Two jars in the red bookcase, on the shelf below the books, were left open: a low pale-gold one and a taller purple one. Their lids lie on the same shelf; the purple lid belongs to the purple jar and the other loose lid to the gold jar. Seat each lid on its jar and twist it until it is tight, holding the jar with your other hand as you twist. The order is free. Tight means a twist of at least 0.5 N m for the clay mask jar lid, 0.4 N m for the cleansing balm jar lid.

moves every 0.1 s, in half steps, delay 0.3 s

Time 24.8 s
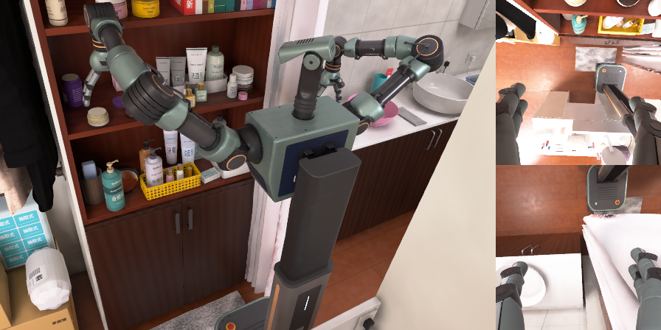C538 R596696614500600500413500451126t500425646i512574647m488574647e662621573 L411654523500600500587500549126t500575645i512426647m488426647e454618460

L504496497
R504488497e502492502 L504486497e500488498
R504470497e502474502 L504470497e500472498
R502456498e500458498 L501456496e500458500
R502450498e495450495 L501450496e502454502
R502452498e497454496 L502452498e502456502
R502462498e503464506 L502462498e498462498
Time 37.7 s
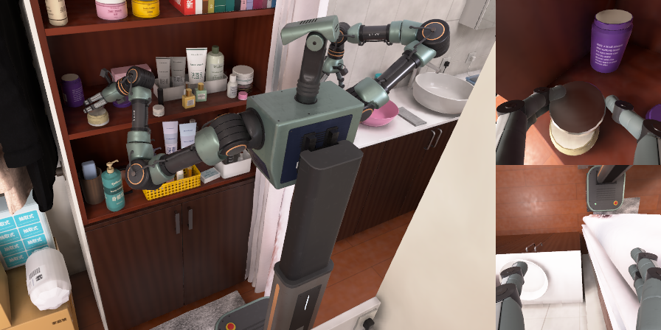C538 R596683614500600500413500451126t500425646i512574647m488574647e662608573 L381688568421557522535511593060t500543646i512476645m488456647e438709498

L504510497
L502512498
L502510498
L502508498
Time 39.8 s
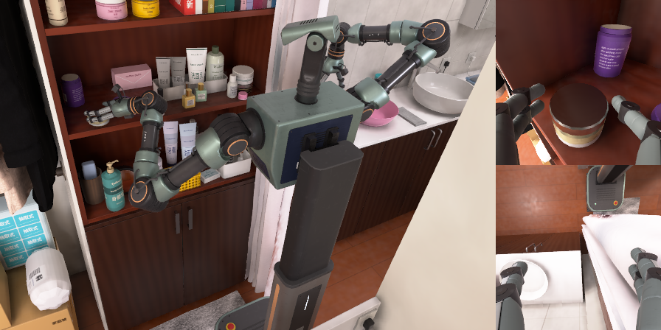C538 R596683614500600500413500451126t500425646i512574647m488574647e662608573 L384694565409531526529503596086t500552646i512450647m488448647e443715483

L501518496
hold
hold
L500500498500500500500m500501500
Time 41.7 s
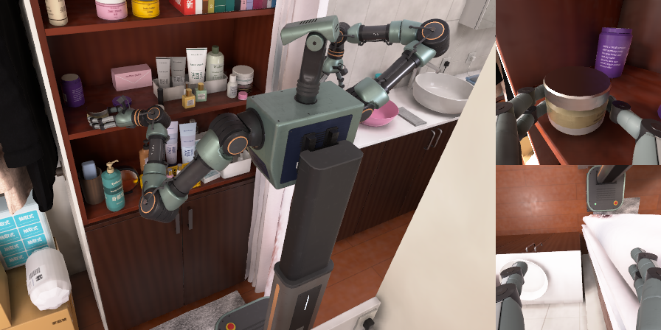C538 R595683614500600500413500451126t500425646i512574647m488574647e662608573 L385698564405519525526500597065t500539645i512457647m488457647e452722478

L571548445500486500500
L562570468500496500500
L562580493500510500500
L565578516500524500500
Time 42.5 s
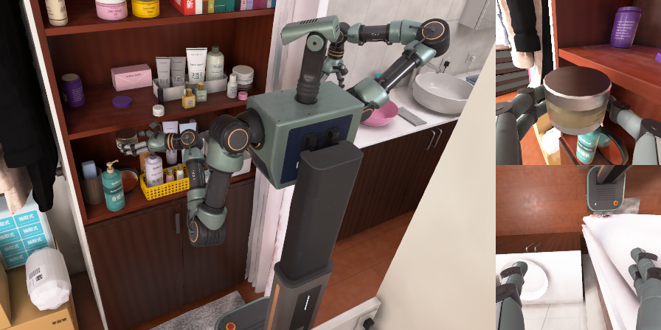C538 R596683614500600500413500451126t500425646i512574647m488574647e662608573 L415714548404519520521500598065t500539645i512457647m488457647e493738468

L561530543500540500500
L561524539502540500500
R502500498t500504500i500496500m500496500 L560520537502540500500
R508508501494496501500t500512500i500488500m500488500 L564516535500540500500
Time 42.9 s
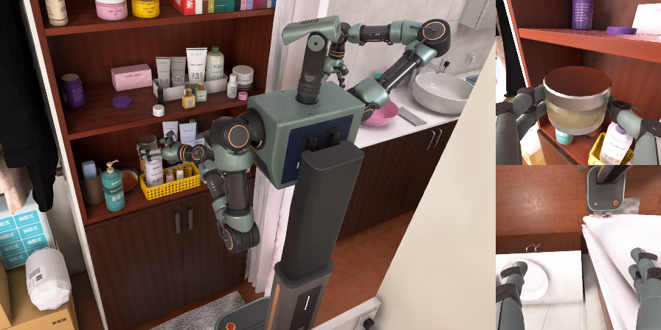C538 R596683614500600500413500451126t500425646i512574647m488574647e662608573 L430724558413519545546501589065t500539645i512457647m488457646e517735465

R517520506488490502500i500489500m500489500 L563512531500538498500
R520548513480484503500t500510499i500490499m500490499 L565510531500540498500
R518574513474480504500t500507499i500490499m500490499 L565510529500540500500
R509592503475478506500t500506500i500489500m500489500 L560510525500538500500
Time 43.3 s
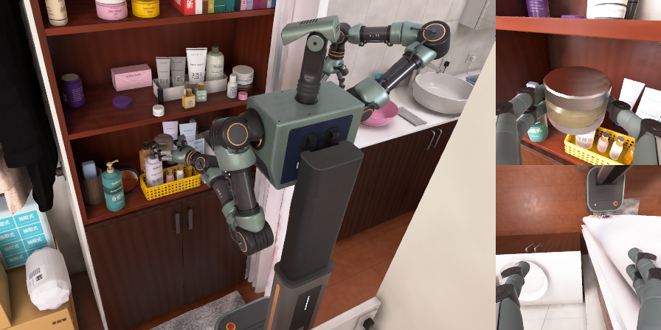C538 R596684614500600498413499450120t500431646i512568647m488568647e664611575 L443729567429519568569500572065t500539645i512457647m488457646e526731461

R499598490477480506500t500506500i500495500m500495500 L558514522500536500500
R492602477479480507500t500507500i500496500m500496500 L558520522502538500500
R491598465483480509500t500501501i500495500m500495500 L553526518502536500500
R489598455485478510500t500498500i500498500m500498500e501570506 L556534520500538500500e485504492
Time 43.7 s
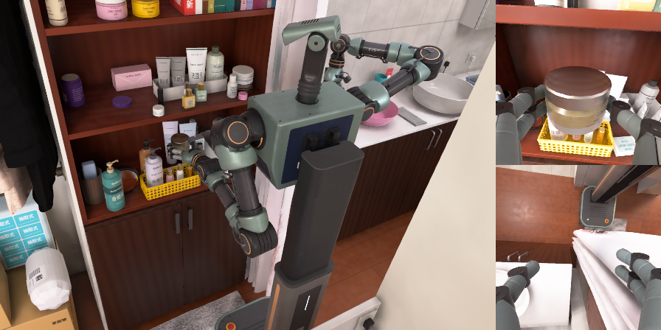C538 R600698616497598481421486440095t500442645i512554646m488554646e672641591 L457731573450520584586500551065t500539645i512457647m488457646e527728456

R493596453488480512500t500502500e500540502 L560542521500540500500
R493592451490480514500t500509500i500494500m500494500e501530496 L562552521500540500500
R490590445491480518500t500503500i500501500m500501500e506548487 L561562517500540500500
R487588441493482521500e509572476 L562572509500540498500
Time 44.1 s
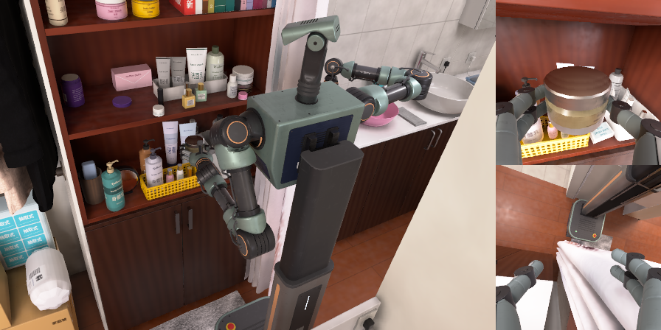C538 R598721610495594466433472432087t500445646i512549647m488549647e672660595 L470737578473519594596500527065t500539645i512457647m488457646e525728454

R487586441495484523500t500498500 L563578501500540498500
R487586441498486525500 L561578491502538500500
R487588441500488524500 L560580481502536500500
R487588443504492526500 L557582473500532500500
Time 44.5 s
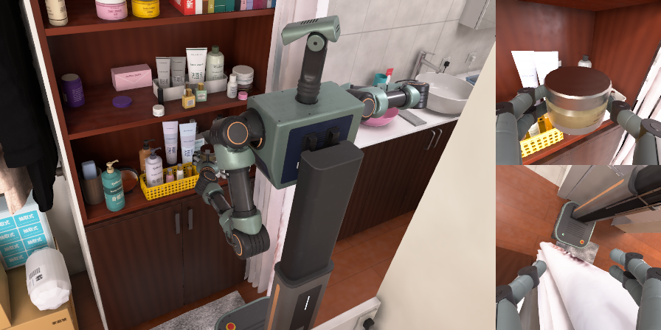C538 R596742598489590457448458425082t500449646i512548647m488548647e674671592 L484751582501520598600500499065t500539645i512457647m488457646e522730456

R487592443506494527500 L556586467498530500500
R490594447508496527500 L553586464498528500500
R488592449510496525500 L547584463496528503500
R486590449513494522500 L544584459494526503500
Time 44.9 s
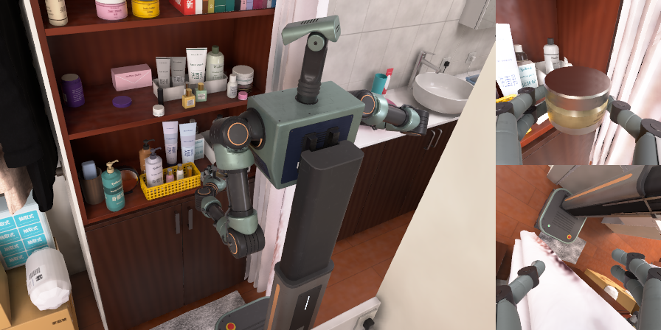C538 R593761586476586455464449422084t500448646i512550647m488550647e676692576 L498769579527519595596499473065t500539645i512457647m488457646e518732458

R478590451515494522500 L542586457495524505500
R468590450517494520500 L540588458493524505500
R460586451517492518500 L536588458489524508500
R453584455515490516500 L532590457487522510500
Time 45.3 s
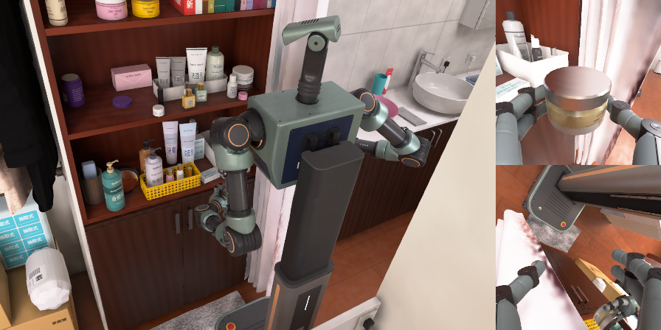C538 R591782575461583460477449417084t500448646i512550647m488550647e671708550 L510788571545521587589500454065t500539645i512457647m488457646e516734461

R445582458513488516500 L530590457486522512500
R441578460512486514500 L530590459484522515500
R442578462512486514500 L530590461484520517500
R438582467514484514500 L531592463481520519500
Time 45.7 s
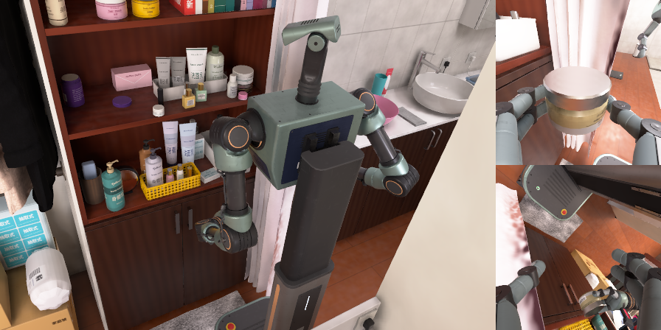C538 R582802564451581467489457410084t500448646i512550647m488550647e653721526 L519808561558530576579501439065t500539645i512457647m488457646e513737467

R441582471514482510500 L531590467479520521500
R439584473514482510500 L534588471480520525500
R440580479514482510500 L533582475480518527500
R444570488511482508500 L533576481480516527500
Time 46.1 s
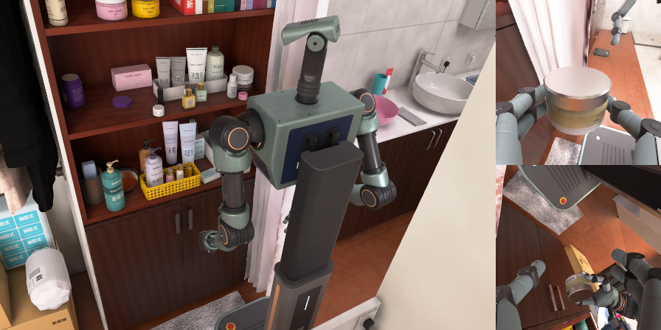C538 R569820556446578469503465406084t500448646i512550647m488550647e633729517 L526829552564545562569502427065t500539645i512457647m488457646e511739474

R448558494511484506500 L534572487480514529500
R459542498509488505500 L527554492484512525500
R470528501507490503500 L519536495489508518500
R484514500 L512518496494504511500
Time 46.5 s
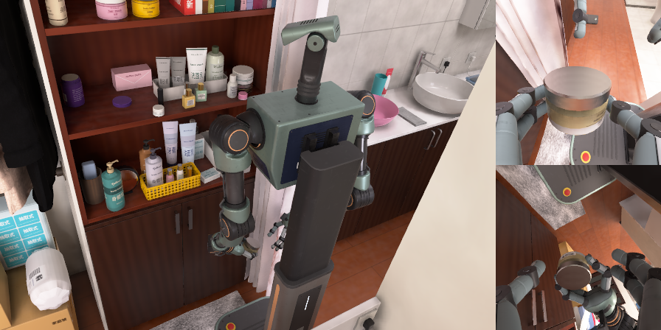C538 R555837551444577469519475405084t500448646i512550647m488550647e616736522 L533848546561566545558502418065t500539645i512457647m488457646e513740484

R494504499
hold
hold
hold
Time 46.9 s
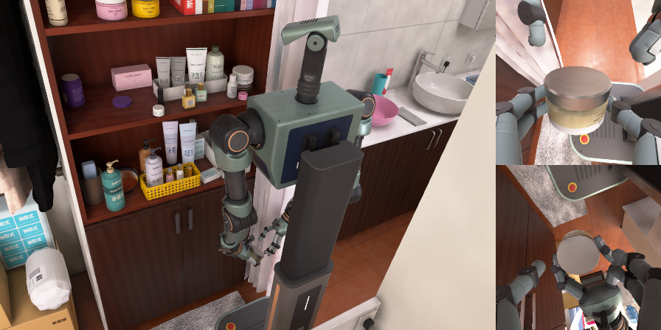C538 R548844552444577468527480406084t500448646i512550647m488550647e609738528 L537857545553577535552503415065t500539645i512457647m488457646e515741491

hold
L500500500
L498502502
hold
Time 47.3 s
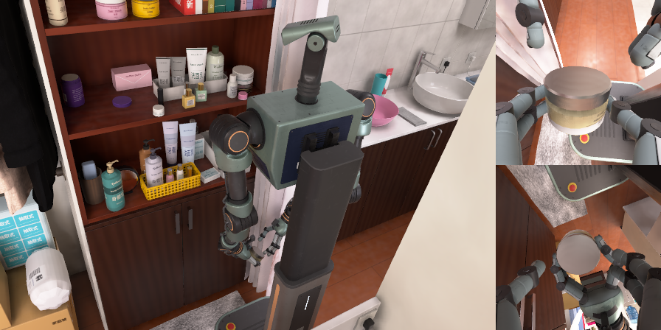C538 R548844551444577468526480406084t500448646i512550647m488550647e609738528 L538857545553577535552503415065t500539645i512457647m488457646e515740491

hold
hold
R493508497t500501500i500499500m500499500
R487520492502500500500
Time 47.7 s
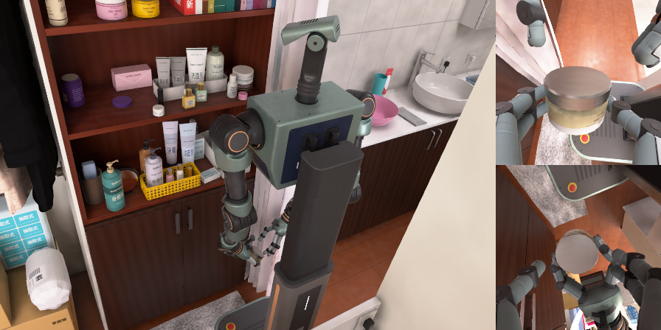C538 R548844551444577468526480406084t500448646i512550647m488550647e609738528 L537858545553577535552503415065t500539645i512457647m488457646e514741492

R480526489
R480528489t500501500
R483524493502500500500t500504500i500497500m500497500
R489514494t500501500i500499500m500499500
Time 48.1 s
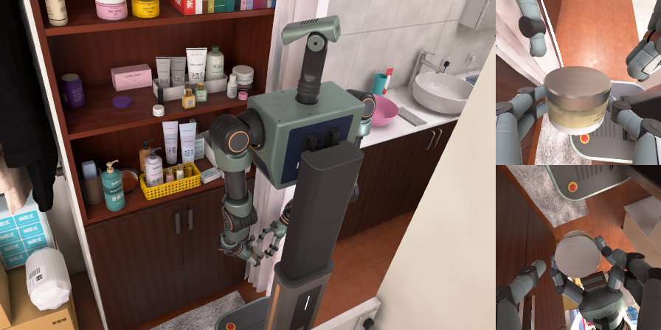C538 R546847550444577469526481405083t500449646i512549647m488549647e607739529 L537858545553577535552503415065t500539645i512457647m488457646e514741492

R493506495t500503500i500497500m500497500
Rt500499500i500501500m500501500
Ri500501500m500501500
Rt500502500i500496500m500496500
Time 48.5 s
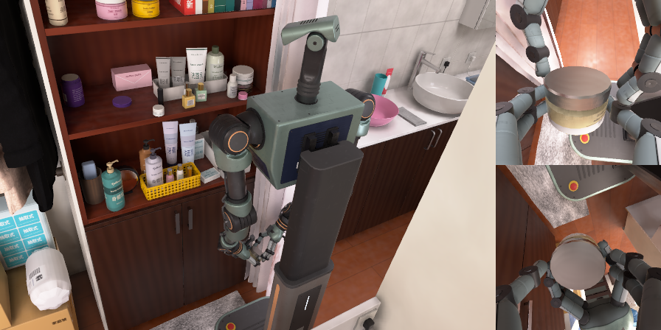C538 R543852549444577469526481405079t500451646i512548647m488548647e603740533 L537858545553577535552503415065t500539645i512457647m488457646e514741492

R502500500t500510500i500495500m500495500
Ri500495500m500495500
Rt500502500i500495500m500495500
Rt500495499i500495500m500499500
Rt500500499i500499500
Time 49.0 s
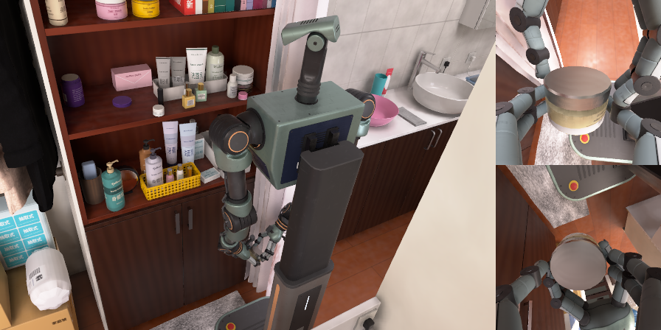C538 R543852549444577469526481405073t500455646i512545647m488545647e602740534 L537858545553577535552503415065t500539645i512457647m488457646e514741492

Rt500513499i500495500m500493500
Rt500523497i500486498m500485498
R500500498495506497500t500527495i500480497m500479497
R500500498474536486500t500524495m500480497
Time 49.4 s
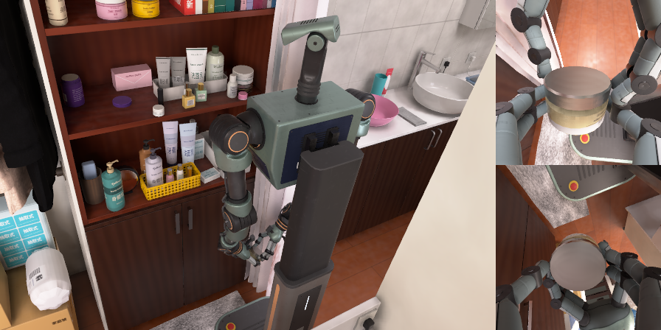C538 R543852549444577469526481405071t500454645i512541647m488544647e602740534 L537858545553577535552503415065t500539645i512457647m488457646e514741492

R500498498451568473500i500480497m500480497
R500498500440584467500t500522496i500482498m500481498
R500498500438586467500t500520497i500483498m500482498
R502500500440586467500t500519497i500484498m500483498
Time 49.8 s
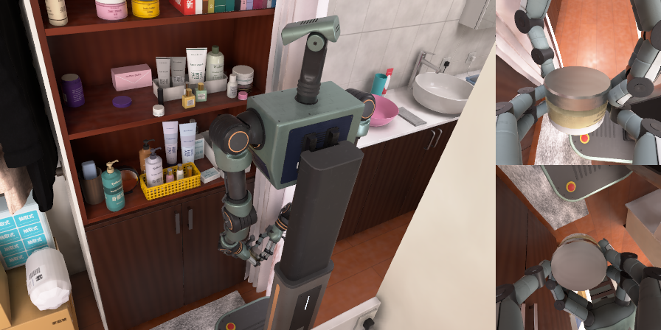C538 R543852549444577469515473405066t500458645i512541646m488542646e602740534 L537858545553577535552503414065t500539645i512457647m488457647e514741492

R502500500438588465500m500484498
R500498500438584465500t500518497
R500498502440582467500t500514498i500488499m500488499 L500498498
R500500500467550481500t500505500i500496500m500496500
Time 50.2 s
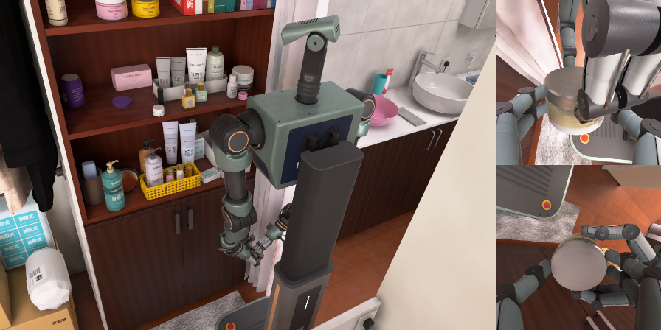C538 R543852549444577470450439438066t500458645i512541646m488543646e602740534 L537858545553577535552503414065t500539645i512457647m488457647e514741492

R502502500489520492500t500499500i500501500m500501500
Rt500498500i500502500m500502500
R500500500500500500500t500497500i500503500m500503500
Rt500496500i500503500m500503500
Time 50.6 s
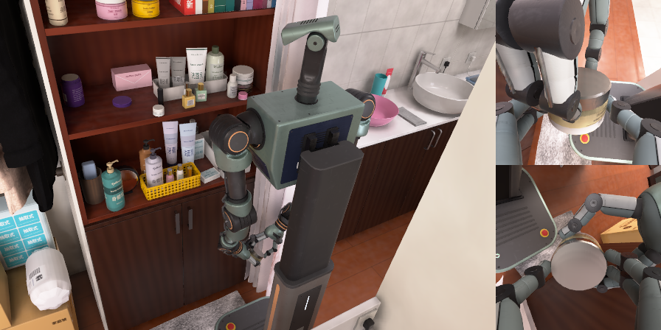C538 R543852549445577469419441498067t500458645i512541646m488543647e602740534 L537858545553577535552503414065t500539645i512457647m488457647e514741492

hold
Ri500502500m500501500
R500498500505494503500m500499500
R500498500526464514500
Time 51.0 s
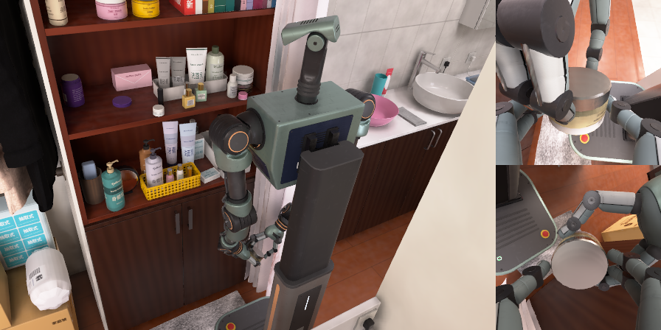C538 R543852549445577470419442500074t500455646i512545646m488547647e602740534 L537858545553577535552503414065t500539645i512457647m488457646e514741492

R502498498549432527500
R500500498560416533500
R502500498562414533500
R500498500562414533500
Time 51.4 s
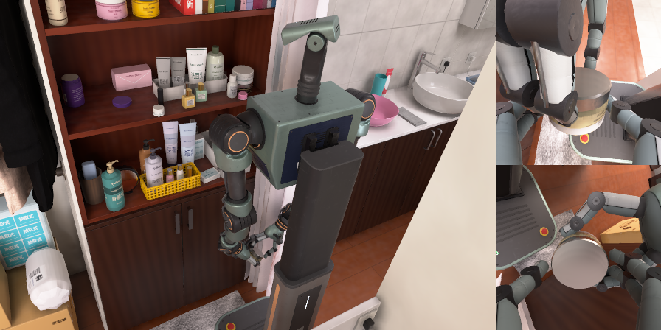C538 R543852549445578470422439486076t500453645i512546646m488547646e602740534 L537858545553577535552503415065t500539645i512457647m488457646e514741492

R500498498562412535500
R500500500562412535500
R502500500557420532500
R502498500538450521500
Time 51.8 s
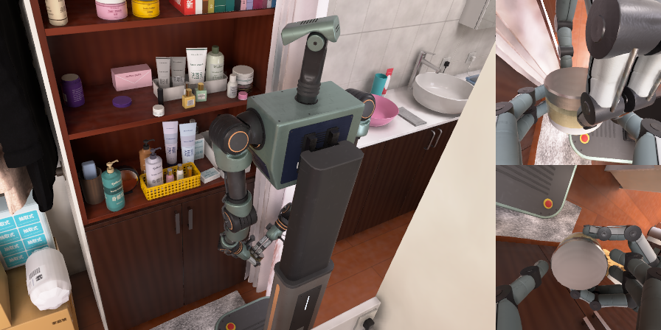C538 R543852549445578470468446422077t500453645i512547646m488547646e602740534 L537858545553577535552503415065t500539645i512457647m488457646e514741492

R500498500513482508500
hold
Ri500496500m500496500
Ri500495500m500495500
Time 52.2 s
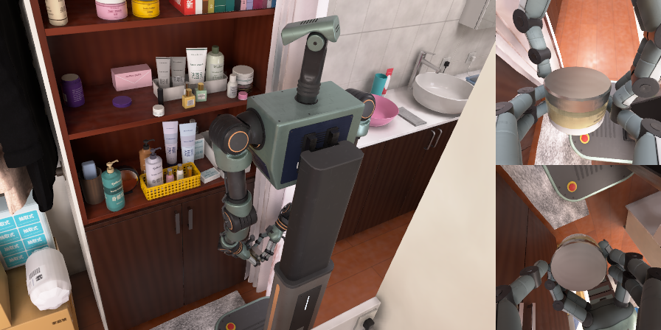C538 R543852549444577470525481405077t500452645i512547646m488547646e602740534 L537858545553577535552503415065t500539645i512457647m488457646e514741492

Ri500495500m500495500
Ri500495500m500501500
Ri500499500m500499500
Rt500511500i500493500m500492500
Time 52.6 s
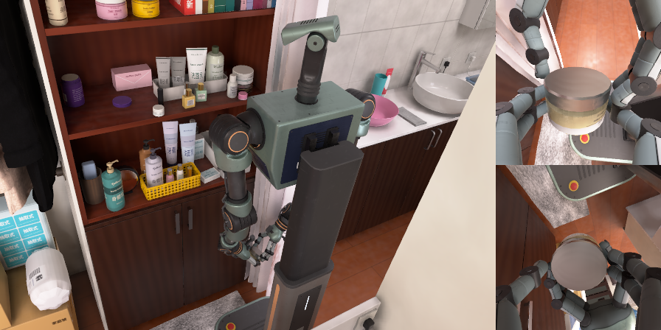C538 R543852549444577469526481405075t500452645i512544646m488545646e602740534 L537858545553577535552503415065t500539645i512457647m488457646e514741492

Rt500521498i500486499m500484499
Rt500528495i500480497m500479497
R502500498495504497500m500479497
R502500498476534486500t500528495i500479496m500477496
R500498498451568473500
R500498498440584467500
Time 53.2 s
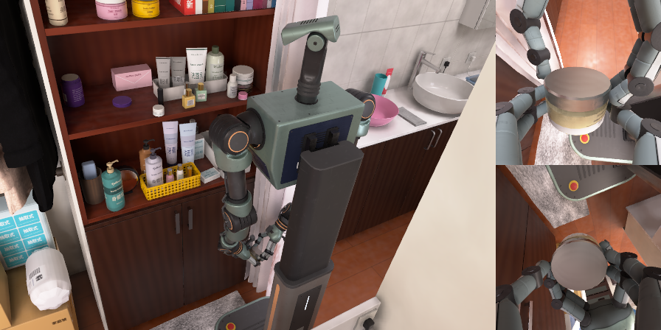C538 R543852549444577469525481405070t500455645i512541647m488543647e602740534 L537858545553577535552503414065t500539645i512457647m488457646e514741492

R500498500438586465500
R502500500438586467500
R500500500440586467500
R500498500440586465500
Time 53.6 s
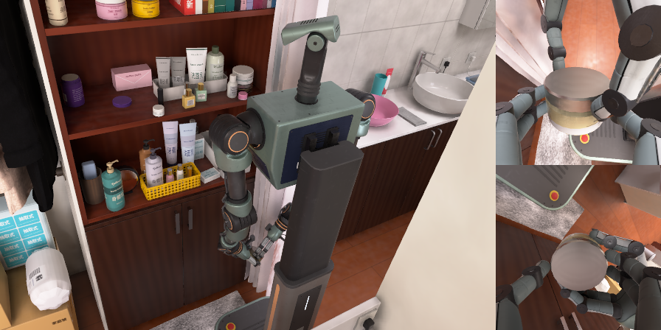C538 R543852549445577469473448419069t500455645i512540646m488543646e602740534 L537858545553577535552503414065t500539645i512457647m488457646e514741492

R500498500442582466500t500520497i500484498m500483498
R502500500464552479500t500507500i500495500m500494500
Rt500499500i500501500m500501500
Rt500498500i500502500m500502500
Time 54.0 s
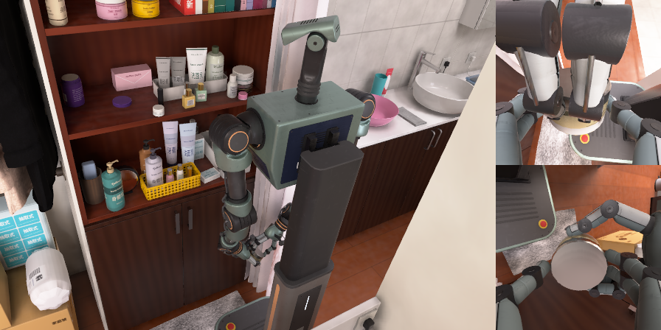C538 R543852549445577469424438481069t500455645i512541646m488543647e602740534 L537858545553577535552503414065t500539645i512457647m488457646e514741492

R500500502500500500500t500497500i500502500m500502500
hold
R500500500505494503500t500499500i500501500m500501500
R500498498524464514500
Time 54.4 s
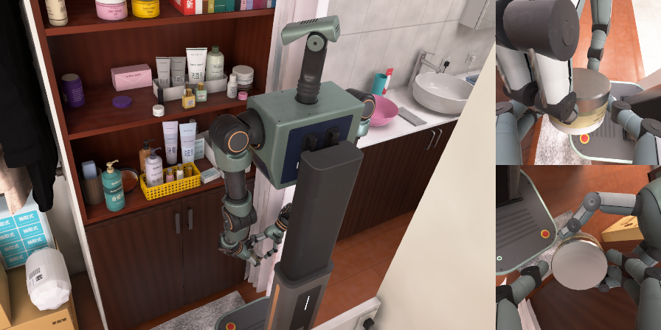C538 R543852549445578470419442500074t500453645i512543646m488546647e602740534 L537858545553577535552503414065t500539645i512457647m488457646e514741492

R500498498549432527500t500501500
R500498498560416533500
R502500498562414533500
R500500500562414535500i500502500
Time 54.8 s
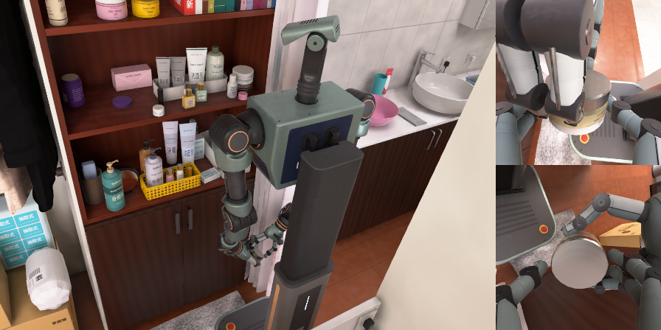C538 R543852549445577469425438478077t500451645i512545647m488547647e602740534 L537858545553577535552503414065t500539645i512457647m488457646e514741492

R502500500562414535500
R500498500562414533500
R500498498557420532500
R500498498536448521500
